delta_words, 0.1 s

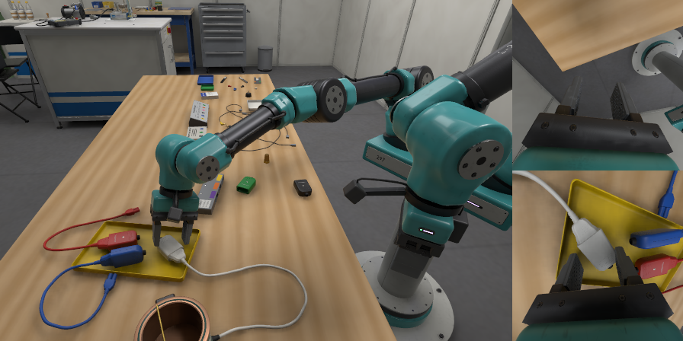R -183 494 471, -15 92 -36, -90 -27 -34, 53. L 239 354 309, -3 100 -3, 45 3 89, 48. Camera 1324, 1 55 83, 100 -2 0

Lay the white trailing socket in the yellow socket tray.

R right 1 up 11 away 1 tipaway 0
